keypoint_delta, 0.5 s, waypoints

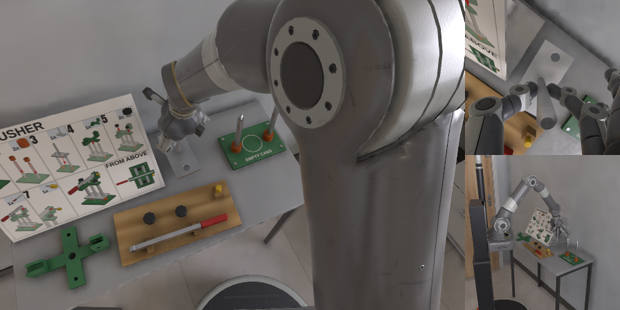R -114 658 419, -20 97 17, 55 -3 83, 10, tips 0 -18 175, 30 97 175, 0 15 178, -30 98 176. Base. Camera 804, 6 87 49, 100 -7 0

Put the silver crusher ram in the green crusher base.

R570403503511502486487502475t500513495i500498501m500480490r500500500 B500500500
